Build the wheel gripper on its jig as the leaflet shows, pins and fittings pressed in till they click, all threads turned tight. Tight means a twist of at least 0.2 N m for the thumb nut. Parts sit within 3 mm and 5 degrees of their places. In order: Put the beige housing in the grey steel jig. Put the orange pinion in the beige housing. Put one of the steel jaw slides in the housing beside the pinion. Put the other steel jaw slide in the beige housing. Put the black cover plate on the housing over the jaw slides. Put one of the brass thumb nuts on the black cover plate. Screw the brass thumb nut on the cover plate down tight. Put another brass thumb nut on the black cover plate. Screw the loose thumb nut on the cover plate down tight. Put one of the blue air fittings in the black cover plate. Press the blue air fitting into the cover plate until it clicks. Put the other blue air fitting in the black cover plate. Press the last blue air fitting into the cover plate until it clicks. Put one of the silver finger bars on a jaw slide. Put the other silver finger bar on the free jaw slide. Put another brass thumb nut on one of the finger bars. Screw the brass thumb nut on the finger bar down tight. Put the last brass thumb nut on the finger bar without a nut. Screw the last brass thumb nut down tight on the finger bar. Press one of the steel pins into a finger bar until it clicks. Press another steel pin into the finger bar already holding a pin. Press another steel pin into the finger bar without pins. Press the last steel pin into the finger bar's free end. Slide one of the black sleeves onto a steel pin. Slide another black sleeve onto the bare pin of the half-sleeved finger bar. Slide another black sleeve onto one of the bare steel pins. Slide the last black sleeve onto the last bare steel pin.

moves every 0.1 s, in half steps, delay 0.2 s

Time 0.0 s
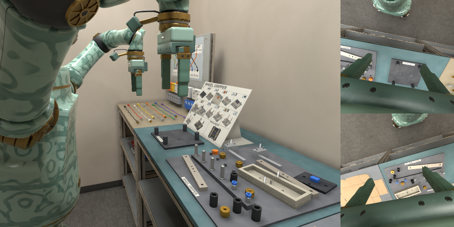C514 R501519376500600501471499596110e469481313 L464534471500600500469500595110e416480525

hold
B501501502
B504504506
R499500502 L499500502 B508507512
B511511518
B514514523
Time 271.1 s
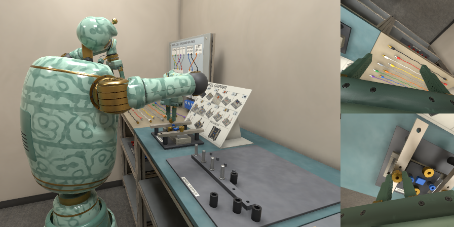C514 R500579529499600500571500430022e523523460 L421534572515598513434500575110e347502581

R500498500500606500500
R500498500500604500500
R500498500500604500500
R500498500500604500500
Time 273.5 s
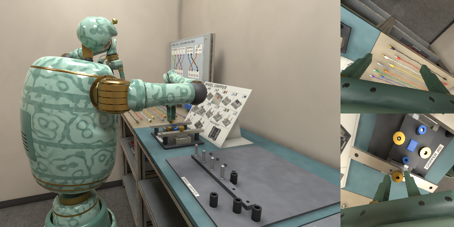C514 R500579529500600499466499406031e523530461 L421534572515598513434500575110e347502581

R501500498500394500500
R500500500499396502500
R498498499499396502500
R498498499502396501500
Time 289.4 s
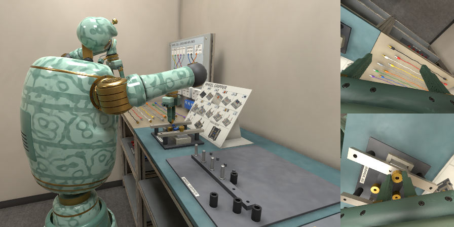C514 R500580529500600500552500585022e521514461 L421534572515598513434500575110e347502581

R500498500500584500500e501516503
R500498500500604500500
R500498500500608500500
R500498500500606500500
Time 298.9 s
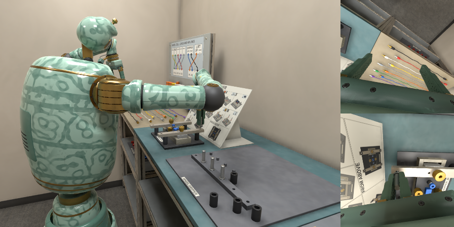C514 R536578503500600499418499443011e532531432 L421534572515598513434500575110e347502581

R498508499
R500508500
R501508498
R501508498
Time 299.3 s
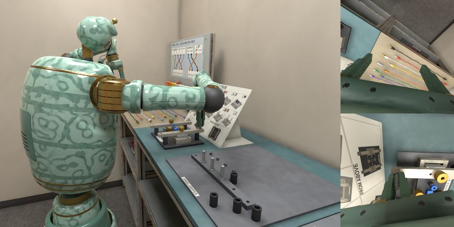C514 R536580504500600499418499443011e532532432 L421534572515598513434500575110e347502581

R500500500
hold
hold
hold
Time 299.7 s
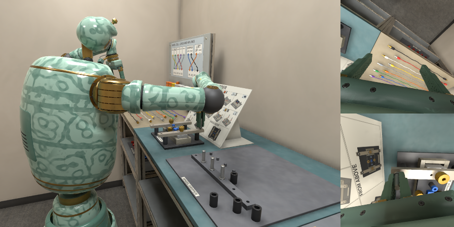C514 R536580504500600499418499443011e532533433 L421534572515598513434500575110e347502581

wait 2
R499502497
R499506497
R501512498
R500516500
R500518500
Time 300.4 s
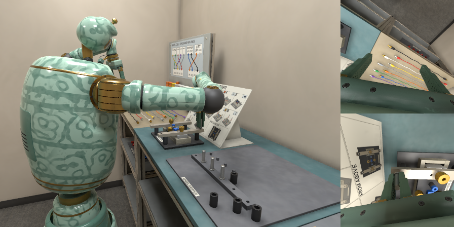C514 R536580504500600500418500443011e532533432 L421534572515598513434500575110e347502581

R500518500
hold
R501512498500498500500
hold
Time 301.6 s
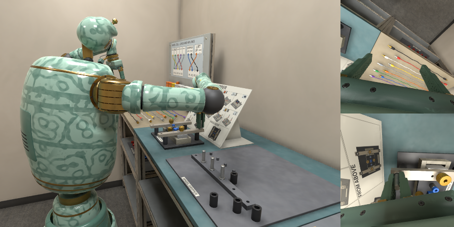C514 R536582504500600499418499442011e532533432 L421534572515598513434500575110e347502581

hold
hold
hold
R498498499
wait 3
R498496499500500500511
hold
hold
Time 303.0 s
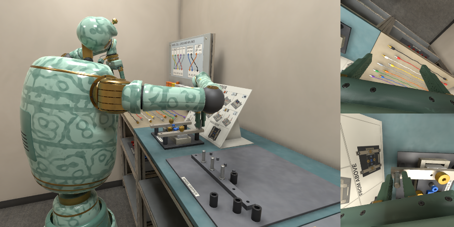C514 R536578504500600499418500443022e532531433 L421534572515598513434500575110e347502581

R496440459500498500500
R493462431500492500500
R491486409500488500500
R492502401500488500500
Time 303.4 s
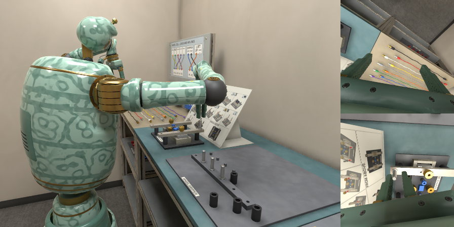C514 R535566493500600500420500439022e533525425 L421534572515598513434500575110e347502581

R491512398497488501500
R491514398497488501500
R491514396499488502500
R491514396499488502500
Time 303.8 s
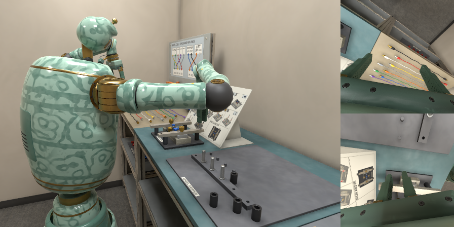C514 R533568474500600500425500433022e531526404 L421534572515598513434500575110e347502581

R491514398497490501500
R491514398497490501500
R490516400498488499500
R490518407500488500500
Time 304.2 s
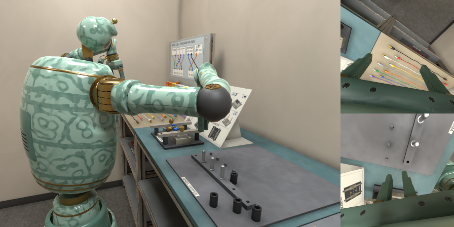C514 R531571450500600500432500427022e522527382 L421534572515598513434500575110e347502581

R493524431499492502500
R497532463
R498528487
hold
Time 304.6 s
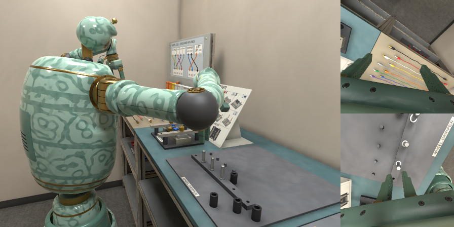C514 R530576438500600500436500423022e512527368 L421534572515598513434500575110e347502581

hold
R501502498
R502516501
R500530500
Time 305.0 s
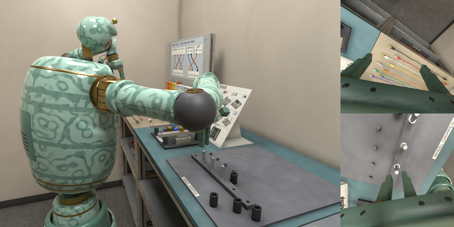C514 R530577437500600500436499424022e512527368 L421534572515598513434500575110e347502581

R500536500
R501534498
R500532500
R498532499
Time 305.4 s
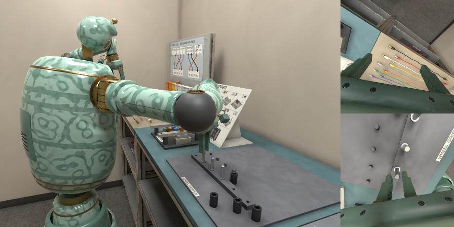C514 R530585437500600499436499424022e512528368 L421534572515598513434500575110e347502581

R498530499
R498526499
R500516500
hold
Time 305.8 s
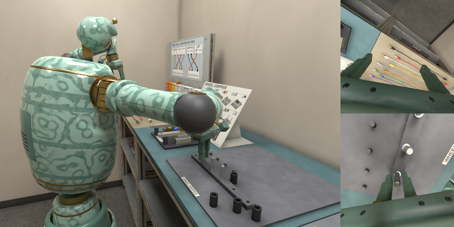C514 R530591437500600499436499424022e512529368 L421534572515598513434500575110e347502581

hold
R498498499500500500478
hold
hold
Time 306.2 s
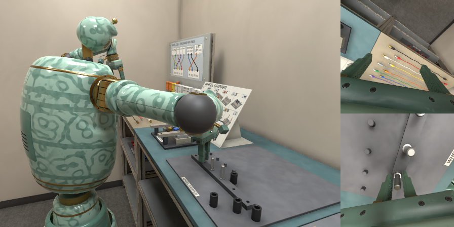C514 R530592437500600499436499424013e512529368 L421534572515598513434500575110e347502581

hold
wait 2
R500478500
R496458505
R483452528
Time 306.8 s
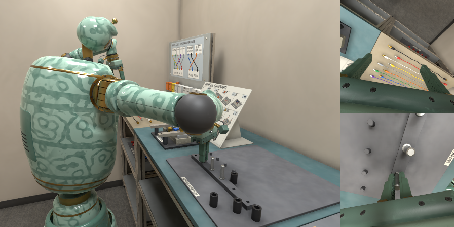C514 R530592437500600499436499424011e512529368 L421534572515598513434500575110e347502581

R469454551
R456464572
R449474582e555500578
R443480585
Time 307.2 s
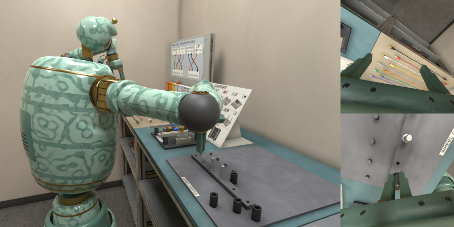C514 R525582445500600499435499424011e518529376 L421534572515598513434500575110e347502581

R438480583
R435480580
R431480577
R426480573
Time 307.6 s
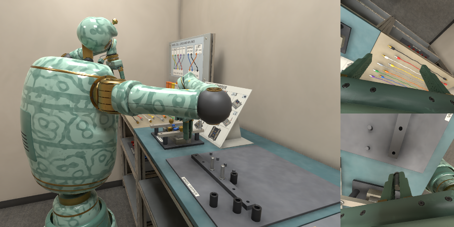C514 R513577463500600499435499424011e529529397 L421534572515598513434500575110e347502581

R425480571
R426482567
R431490560
R451508541
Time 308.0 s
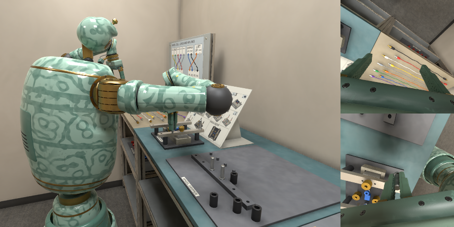C514 R497573479500600499435499424011e533529421 L421534572515598513434500575110e347502581

R475526519
R492522506
hold
hold
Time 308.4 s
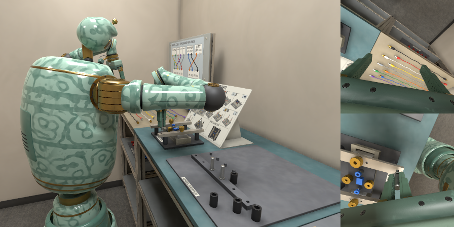C514 R488576487499600500435499424011e533532431 L421534572515598513434500575110e347502581

hold
R501502498
R503504499501500498500
R500506500
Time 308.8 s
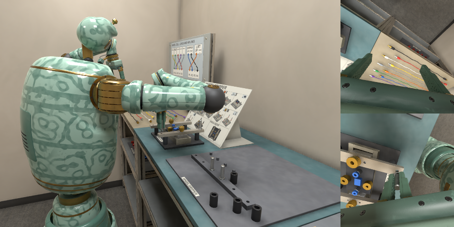C514 R488576487499600500435499424011e533532431 L421534572515598513434500575110e347502581

R498508499
R499508497
R501508498
R500508500
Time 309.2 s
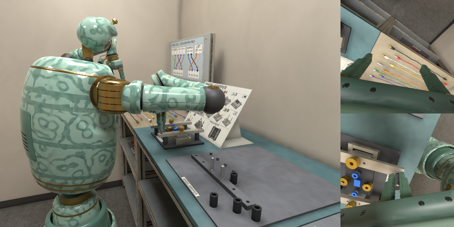C514 R488578487500600500435500424011e533533431 L421534572515598513434500575110e347502581

R500510500
R500508500
hold
hold
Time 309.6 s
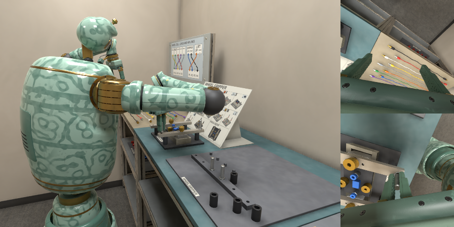C514 R488580487500600500435500424011e532534431 L421534572515598513434500575110e347502581

R500510500
R500516500
R500518500
R500518500
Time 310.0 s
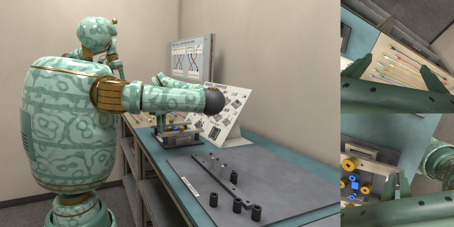C514 R488580487500600500435500424011e532534431 L421534572515598513434500575110e347502581

R500514500
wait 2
R500506500
R500500500
R500498500
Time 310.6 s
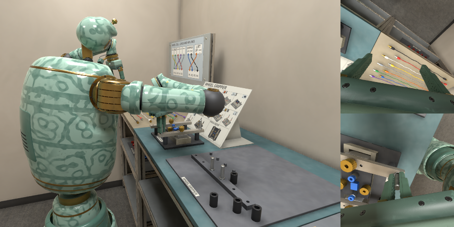C514 R488581487500600500435500424011e532535430 L421534572515598513434500575110e347502581

R501494498
hold
hold
R500496500
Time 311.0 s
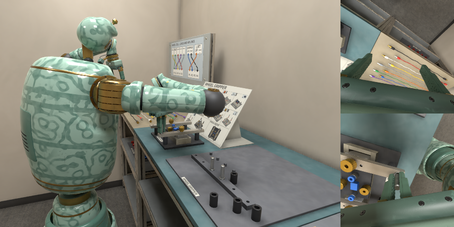C514 R489581487500600500436500424011e532535430 L421534572515598513434500575110e347502581

hold
R500496500501500498511
hold
R500498500
hold
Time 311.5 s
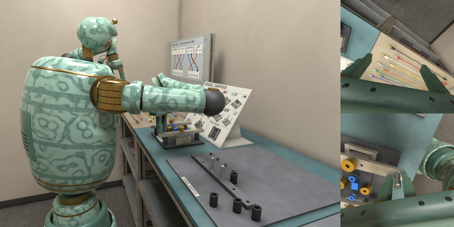C514 R489580487500600500435500424022e532534430 L421534572515598513434500575110e347502581

R500498500
R498480499
R499458497
R507440492
R517434480
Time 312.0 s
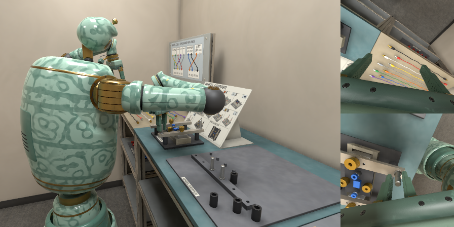C514 R489576487500600500435500424022e533532431 L421534572515598513434500575110e347502581

R536448459
R555472440
R567492429
R568506425497500501500
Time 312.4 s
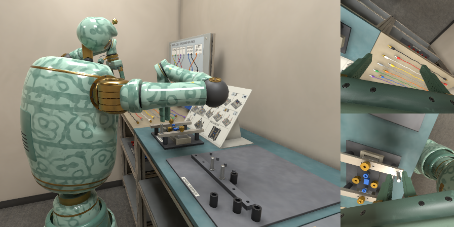C514 R496565479500600501436501424022e533525419 L421534572515598513434500575110e347502581

R567512423
R565512422498500499503
R564512420
R560512416
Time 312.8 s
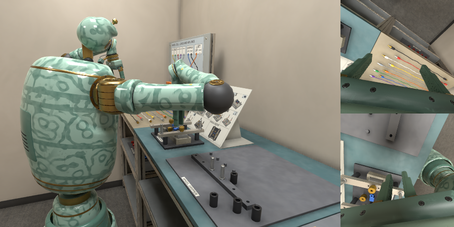C514 R511567463499600500436500424025e528525394 L421534572515598513434500575110e347502581

R557512413
R555514413
R554514410500500500500
R550512409
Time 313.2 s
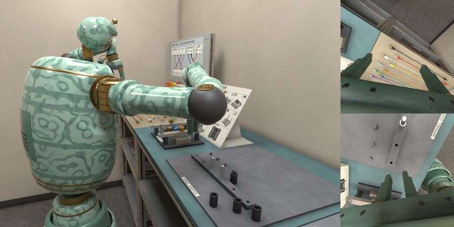C514 R525570442500600500436500423025e517526374 L421534572515598513434500575110e347502581

R547514412
R543520424
R529528448
R514534475
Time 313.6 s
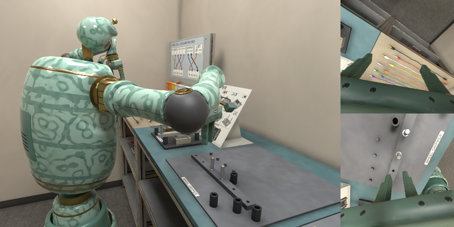C514 R533573426499600500436500423025e504527361 L421534572515598513434500575110e347502581

R505524491
hold
hold
hold
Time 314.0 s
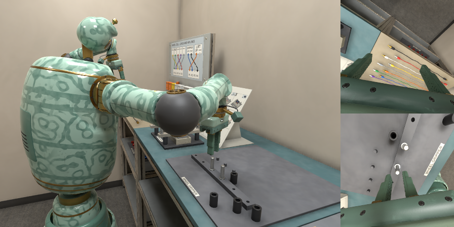C514 R535578422500600500436499423025e502527359 L421534572515598513434500575110e347502581

R500514500
R500530500
R498536499
R498534499
R498534499
